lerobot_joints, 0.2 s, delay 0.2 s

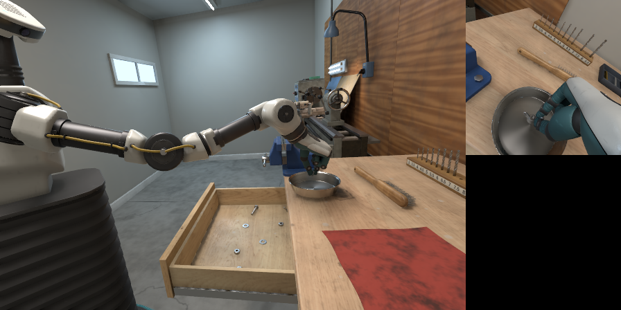R joints 65 24 44 9 -69 22, 688 -489 951, 12 17 -98, 81 -59 0, 0, tips 15 39 124, 17 52 126, 6 45 62, -10 42 56, -22 42 51. Torso joints 308. Camera 136 -892 1203, 53 80 -26, 81 -57 -10
{"j1.pos": 64.9, "j2.pos": 23.7, "j3.pos": 44.5, "j4.pos": 9.4, "j5.pos": -69.0, "j6.pos": 22.4, "grip.pos": 0, "thumb_x.pos": 15.5, "thumb_y.pos": 38.8, "thumb_z.pos": 124.0, "index_x.pos": 17.1, "index_y.pos": 52.0, "index_z.pos": 125.7, "middle_x.pos": 6.3, "middle_y.pos": 45.4, "middle_z.pos": 62.5, "ring_x.pos": -10.5, "ring_y.pos": 42.5, "ring_z.pos": 55.9, "little_x.pos": -22.0, "little_y.pos": 41.9, "little_z.pos": 51.2, "t1.pos": 307.8}

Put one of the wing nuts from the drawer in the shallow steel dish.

{"j1.pos": 64.2, "j2.pos": 24.4, "j3.pos": 48.7, "j4.pos": 10.3, "j5.pos": -71.2, "j6.pos": 23.1, "grip.pos": 0, "thumb_x.pos": 17.8, "thumb_y.pos": 47.0, "thumb_z.pos": 121.1, "index_x.pos": 18.2, "index_y.pos": 43.4, "index_z.pos": 122.7, "middle_x.pos": 6.3, "middle_y.pos": 44.6, "middle_z.pos": 63.0, "ring_x.pos": -10.7, "ring_y.pos": 42.7, "ring_z.pos": 55.6, "little_x.pos": -21.3, "little_y.pos": 41.0, "little_z.pos": 52.0, "t1.pos": 279.6}
